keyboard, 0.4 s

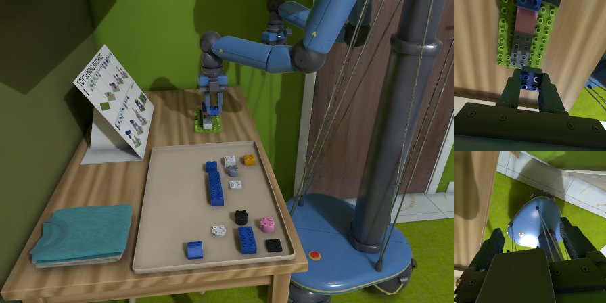R 182 416 1414, 0 100 -1, 78 0 62, 94. L -55 490 1116, 0 100 0, 99 0 13, 30. Base. Camera 574, -1 51 86, 100 2 0

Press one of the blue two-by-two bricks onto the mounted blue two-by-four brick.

L> a22 w82 e2 x30
